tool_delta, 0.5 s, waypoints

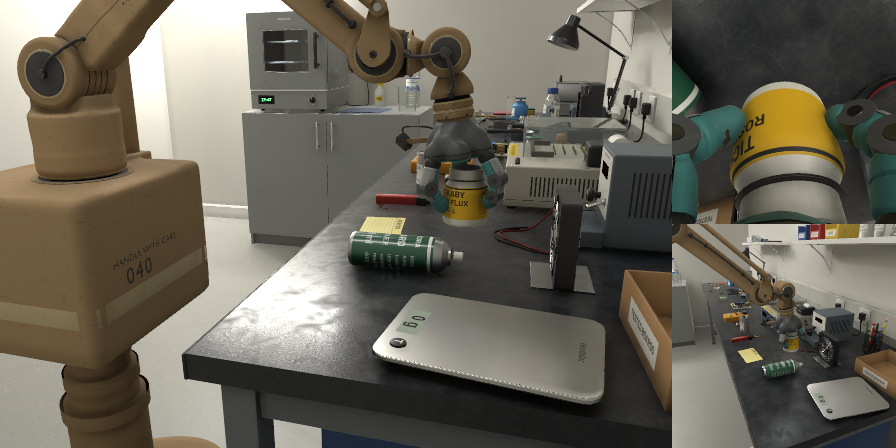R 195 215 854, 15 99 -5, 94 -13 33, 60, tips 0 -38 119, 35 20 119, -36 21 119. Camera 309, -1 29 96, 100 2 0

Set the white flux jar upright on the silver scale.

R383471469502497523485t500517492i480489490m521488490
